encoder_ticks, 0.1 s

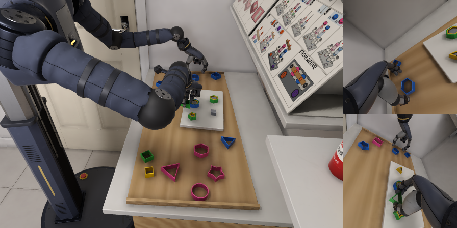R joints 64 21 -92 92 47 -47 30, 507 53 81, 0 0 -100, 62 79 -1, 23, tips 15 24 124, 24 61 126, 6 65 125, -10 41 58, -21 40 52. L joints 24 35 -15 80 37 -60 1, 611 360 63, 0 0 -100, -100 9 0, 67, tips 15 -6 124, 24 -88 125, 7 -87 125, -10 -40 66, -21 -39 60. Torso joints 756. Base. Camera 336 -756 660, 10 78 -62, 99 -13 0
2777,2288,1002,3099,2586,1515,2394,23,15,24,124,24,61,126,6,65,125,-10,41,58,-21,40,52,2319,2441,1880,2964,2468,1361,2062,67,15,-6,124,24,-88,125,7,-87,125,-10,-40,66,-21,-39,60,756,0,0,2048

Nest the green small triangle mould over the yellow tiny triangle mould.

2778,2182,1019,2978,2581,1502,2406,9,16,36,121,22,54,124,6,60,123,-10,42,57,-21,41,52,2319,2441,1881,2964,2469,1361,2062,67,15,-6,124,24,-87,125,7,-88,125,-10,-40,66,-22,-39,59,756,0,0,2048
